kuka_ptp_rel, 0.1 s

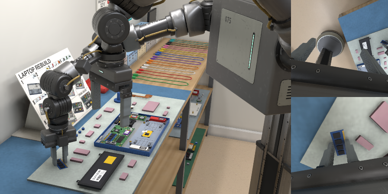R joints 72 20 -104 49 -65 0 17, 610 -274 22, 0 0 -100, -97 -25 0, 26. L joints 132 6 -138 100 -43 35 -160, 531 124 370, 0 0 -100, 34 -94 0, 110. Torso joints 841. Base. Camera 742 981 766, -31 -88 -37, -95 31 4

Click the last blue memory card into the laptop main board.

R: GRIP(0.2)
